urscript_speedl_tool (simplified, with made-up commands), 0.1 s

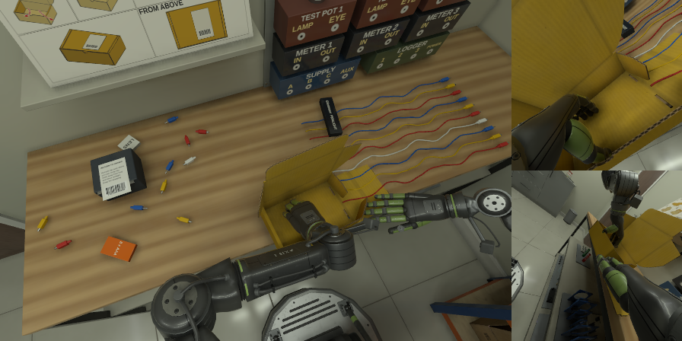R 389 746 193, -29 96 7, -96 -29 -1, 30, tips 55 104 75, 27 143 97, 4 153 102, -17 144 98, -40 121 88. L 127 720 176, 1 100 -3, 37 -3 -93, 71, tips 14 -4 125, 21 -90 125, 4 -91 125, -12 -90 121, -27 -91 109. Base. Camera 1539, -1 90 43, 100 1 0

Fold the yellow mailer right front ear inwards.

right: speedl(in_tool([-0.064, 0.106, 0.025, -0.02, -0.18, -0.28]), a=5)
right: rq_move(175)
right: set_thumb([0.000, 0.000, 0.000])
right: set_index([0.000, 0.000, 0.000])
right: set_middle([0.000, 0.000, 0.000])
right: set_ring([0.000, 0.000, 0.000])
right: set_little([0.000, 0.000, 0.000])
left: speedl(in_tool([0.000, 0.000, 0.000, 0.00, 0.00, 0.00]), a=5)
left: rq_move(60)
left: set_thumb([0.000, 0.000, 0.000])
left: set_index([0.000, 0.000, 0.000])
left: set_middle([0.000, 0.000, 0.000])
left: set_ring([0.000, 0.000, 0.000])
left: set_little([0.000, 0.000, 0.000])
set_base([0.000, 0.000, 0.00])
